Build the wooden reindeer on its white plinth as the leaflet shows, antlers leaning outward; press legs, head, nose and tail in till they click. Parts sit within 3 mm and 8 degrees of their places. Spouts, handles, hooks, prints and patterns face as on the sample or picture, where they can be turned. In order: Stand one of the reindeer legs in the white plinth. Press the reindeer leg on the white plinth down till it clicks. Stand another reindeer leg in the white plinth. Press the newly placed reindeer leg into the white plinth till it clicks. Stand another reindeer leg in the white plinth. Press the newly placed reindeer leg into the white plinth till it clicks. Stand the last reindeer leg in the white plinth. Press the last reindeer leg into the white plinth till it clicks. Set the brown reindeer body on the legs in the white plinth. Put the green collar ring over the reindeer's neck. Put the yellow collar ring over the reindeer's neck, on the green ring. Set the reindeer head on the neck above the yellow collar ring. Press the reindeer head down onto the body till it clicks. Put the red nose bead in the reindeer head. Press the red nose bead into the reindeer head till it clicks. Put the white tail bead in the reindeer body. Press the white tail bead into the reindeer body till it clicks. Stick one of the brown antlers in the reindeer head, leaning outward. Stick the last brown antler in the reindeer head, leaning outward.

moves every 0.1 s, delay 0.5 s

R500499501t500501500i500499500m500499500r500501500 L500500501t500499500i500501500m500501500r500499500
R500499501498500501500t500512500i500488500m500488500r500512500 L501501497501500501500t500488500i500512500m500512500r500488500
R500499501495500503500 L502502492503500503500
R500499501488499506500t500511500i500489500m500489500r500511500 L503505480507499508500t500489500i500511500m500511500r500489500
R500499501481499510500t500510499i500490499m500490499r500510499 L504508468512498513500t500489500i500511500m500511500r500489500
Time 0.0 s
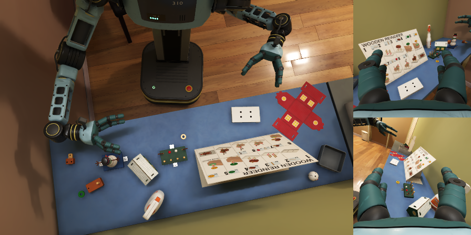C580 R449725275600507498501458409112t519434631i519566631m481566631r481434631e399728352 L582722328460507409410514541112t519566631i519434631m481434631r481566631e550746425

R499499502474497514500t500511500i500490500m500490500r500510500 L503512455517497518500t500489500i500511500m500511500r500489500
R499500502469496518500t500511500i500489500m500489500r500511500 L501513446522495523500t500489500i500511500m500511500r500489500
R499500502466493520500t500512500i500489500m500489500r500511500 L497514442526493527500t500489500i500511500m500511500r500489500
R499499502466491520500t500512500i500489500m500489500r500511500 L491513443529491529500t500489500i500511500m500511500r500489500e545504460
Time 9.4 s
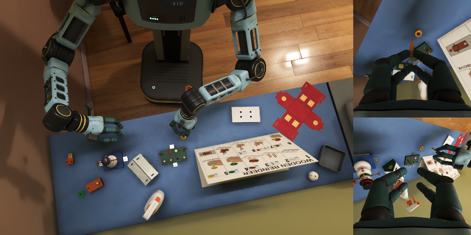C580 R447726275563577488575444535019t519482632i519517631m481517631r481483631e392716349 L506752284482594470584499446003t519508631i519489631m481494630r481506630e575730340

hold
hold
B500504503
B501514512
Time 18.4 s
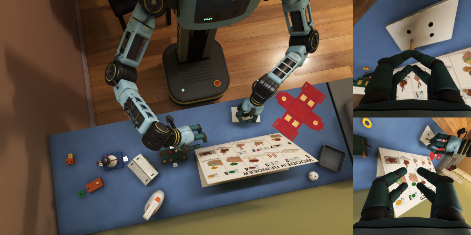C580 R522726269564577503565444552019t519483632i519517631m481517631r481483631e451716327 L576767297486593466594502467000t518504631i519494631m481494630r481506630e633735371

Li500512494m500510495r500490495
Lt500491497i500514494m500511495r500489495
Lt500490496i500515493m500512494r500488494
Lt500489495i500517492m500513493r500487493
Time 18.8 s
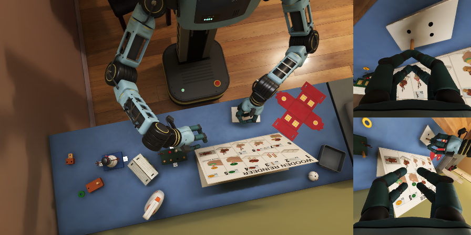C580 R522726269564577503565444552019t519483632i519517631m481517631r481483631e451716327 L576767297486593466594502467000t519504631i519494631m481494630r481506630e633735370

Lt500489494i500518490m500515492r500485492
R499501500499499500500 Lt500491495i500516492m500512494r500488494
R497503499498498501500 L500499501t500499498i500506496m500503498r500497498
R494507496495496503500 L500498501t500509500i500494499m500493500r500507500
R490512492492493505500 L500497501t500512500i500490500m500489501r500511501
R486517488489490507500 L502494501
R482522485487488508500 L504489502500501500500r500506501
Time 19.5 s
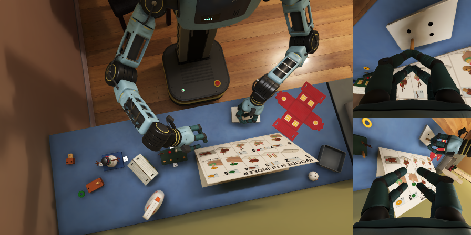C580 R522726269564577503564444553019t519483632i519517631m481517631r481483631e451716328 L576767297486593466594502467000t518504631i519494631m481495630r481506630e633735370

R480525484485487509500 L510483504500503499500i500497500
R479526483485486510500 L518477507501506498500
R478527483485485511500 L528471511501508498500
R478527482485484511500 L538468514502511498500
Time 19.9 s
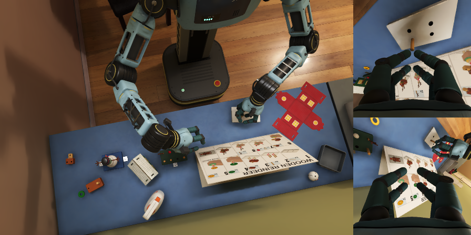C580 R519729267561579501563450559019t519483632i519517631m481517631r481483631e451716328 L576766297486593466594502467009t518513631i519488631m481488631r481512630e633735370

R478529482486484511500 L545466517502513497500
R479530482487484511500 L549465518502514497500
R480531484488486511500 L549465518502514497500
R483533486490488509500 L550465518502514497500
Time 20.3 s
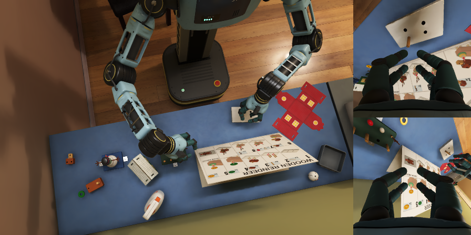C580 R511739260551586496555471578019t519483632i519517631m481517631r481483631e450715328 L581759299486593467593501462017t518517631i519484631m481484631r481516631e637732371

R487534489492491507500 L549464518502515497500
R491532493495494505500 L549464518502515497500
R495527497497497503500 L547465517502514498500
R498520500 L543468516502512498500e520470518
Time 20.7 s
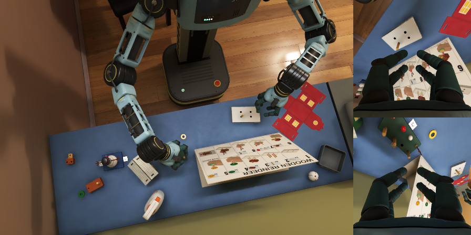C580 R503750253541591492541490591019t519483632i519517631m481517631r481483631e451715327 L597747304484594471585499448017t518517631i519484631m481483631r481516631e648725377

R499513501 L535474513502510499500e515474514
R500506501499500500500 L525481510501507499500
L515488506501505499500
L507494504
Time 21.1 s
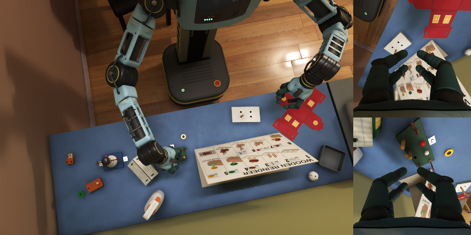C580 R500760250536593489533498594019t519483632i519517631m481517631r481483631e452716327 L612737309483595475576497436017t518517631i519484631m481483631r481516631e655718382

R499499501
hold
L500500501
hold
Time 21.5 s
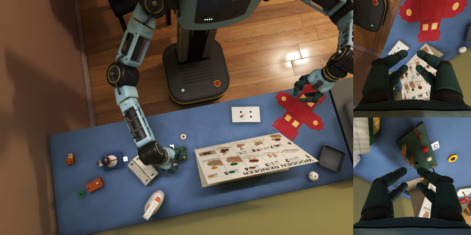C580 R499765250535593488533500594019t519483632i519517631m481517631r481483631e452718328 L624728314481596479568497427017t518517631i519484631m481483631r481516631e661708388

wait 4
L499500501
hold
hold
hold
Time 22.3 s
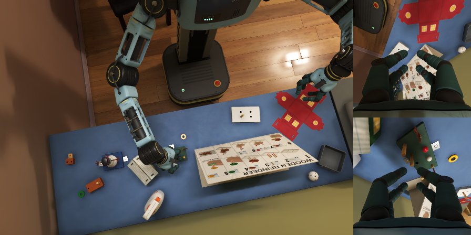C580 R499765250535593488533500594019t519483632i519517631m481517631r481483631e452718328 L624728314482596480567497426017t518517631i519484631m481483631r481516631e661708388

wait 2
R499501500
R499504500
R500507500
R500510501500500501500
R500511501
R500511501
R500508501
R500505501
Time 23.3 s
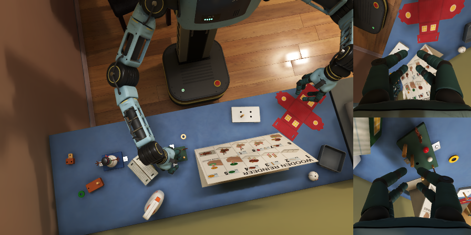C580 R499765250535593488533500594019t519483632i519517631m481517631r481483631e452718328 L624728314482596480567497426017t518517631i519484631m481483631r481516631e661708388

hold
hold
hold
hold
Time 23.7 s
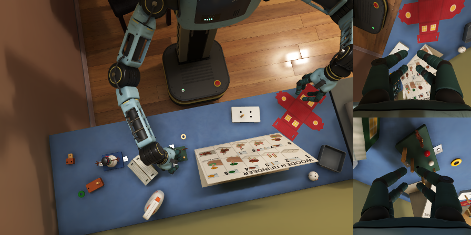C580 R499770250535593488533500594019t519483632i519517631m481517631r481483631e453719328 L624728314482596480567497426017t518517631i519484631m481483631r481516631e661708388

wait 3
R500501502t500506500i500495500m500495500r500505500
R500501502500500499500
Rt500506500i500495500m500495500r500505500
R499500501t500506500i500494500m500494500r500506500
Rt500506500i500495500m500495500r500505500
Ri500497500m500495500r500505500
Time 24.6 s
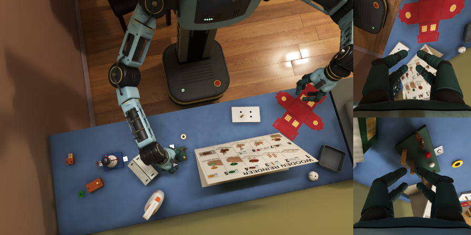C580 R499770250535593488533500594019t519483632i519517631m481517631r481483631e453720328 L624728314482596480567497426017t518517631i519484631m481483631r481516631e661708388

Rt500500499i500500499m500494500r500506500
R500500501t500504498i500495498m500498499r500502499
Rt500507497i500490496m500494497r500506497
Rt500510496i500485494m500490494r500510494
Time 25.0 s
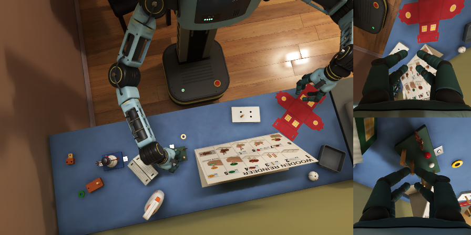C580 R499771250535593488533500594006t519490632i519512632m481511631r481489631e453720329 L624728314482596480567497426017t518517631i519484631m481483631r481516631e661708388

Rt500511496i500484493m500489494r500511494
Rt500510496i500484493
R500498501
R500495501
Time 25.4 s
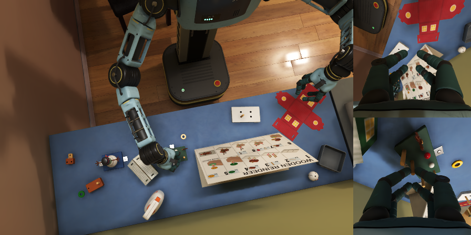C580 R499771250535593488533500594004t519492631i519512632m481507631r481493631e453720329 L624728314482596480567497426017t518517631i519484631m481483631r481516631e661708388

R500489501
R500482501
R500474502
R502468504
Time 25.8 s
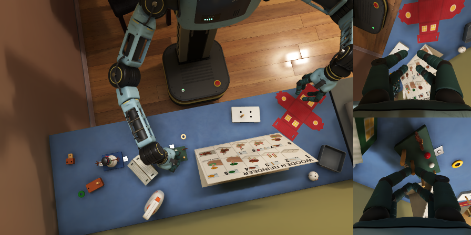C580 R499771250535593488533500594003t519493631i519512631m481506630r481494630e453720329 L624728314482596480567497426017t518517631i519484631m481483631r481516631e661708388

R508465510500501500500
R516464517500503500500
R527468526500506500500
R537474534500508500500
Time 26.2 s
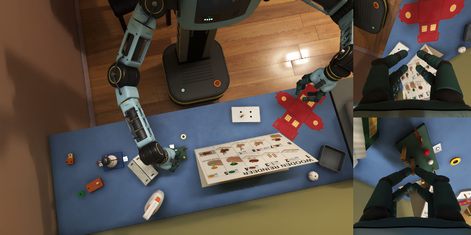C580 R499766250535593488533500594003t519493631i519512631m481506630r481494630e452719328 L624728314482596480567497426017t518517631i519484631m481483631r481516631e661708388

R545481540501509501500
R551486543501510500500
R555490543501510500500
R557494542501511500500
